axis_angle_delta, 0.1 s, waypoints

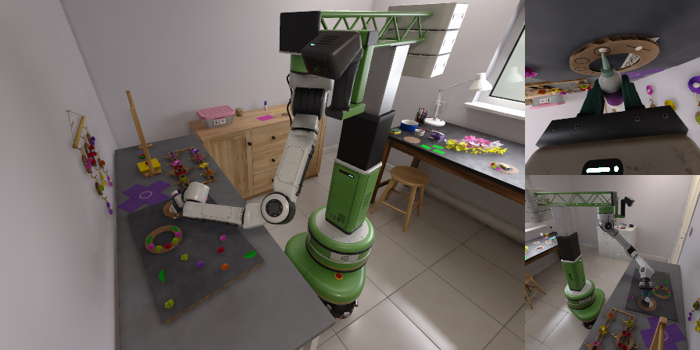R 736 -362 53, 13 -80 -59, 99 16 0, 33. Base. Camera 945 530 727, -51 -66 -55, -78 62 -2

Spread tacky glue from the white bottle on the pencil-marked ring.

position: -0.2 -0.2 0.5; rotation: 0.10 -0.99 -0.09 0.3; gripper: 2.7
base: 0.1 0.0 0.0
